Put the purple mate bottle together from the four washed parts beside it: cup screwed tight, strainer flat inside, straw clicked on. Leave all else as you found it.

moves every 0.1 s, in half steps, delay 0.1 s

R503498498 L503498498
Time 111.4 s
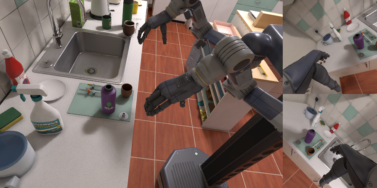C547 R533607432500600500401500483096t515488623i521606624m504606625r487607622l472604602e603606476 L538605337500600499599500517096t515512623i521394624m504394625r487393622l472396602e614603369

R503494498 L503494498
R503480498e500484500 L503482498e499482498
R503464498e500466500 L503466498e500466500
R503452498e500456500 L503454498e499456498
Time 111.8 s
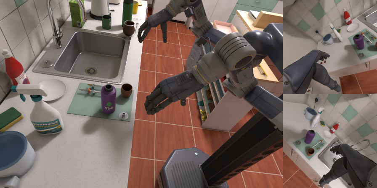C547 R533604432500600500402500483096t515488623i521606624m504606625r487607622l472604602e603604476 L538602337500600499599500517096t515512623i521394624m504394625r487393622l472396602e614602369

R503446498e497452499 L503446498e496450498
R503446498e497452499 L503446498e496450498
R503454498e499458498 L503456498e499456498
R502458499e500460500 L502458499e500458500
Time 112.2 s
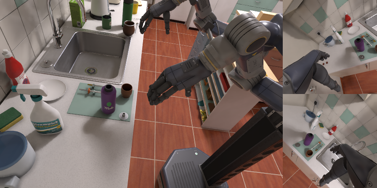C547 R533593432500600500402500483096t515488623i521606624m504606625r487607622l472604602e603593476 L539591337500600499599500517096t515512623i521394624m504394625r487393622l472396602e613591369

R502460499e500460500 L502460499e500460500
R503468498e502468499 L503468498e500468500
R503482498e503480501 L503484498e503482501
Re503494501 L503496498
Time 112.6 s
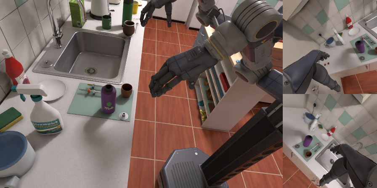C547 R533585432500600500402500483096t515488623i521606624m504606625r487607622l472604602e603585476 L538583337500600499599500517096t515512623i521394624m504394625r487393622l472396602e614582369

R503500498
hold
hold
hold
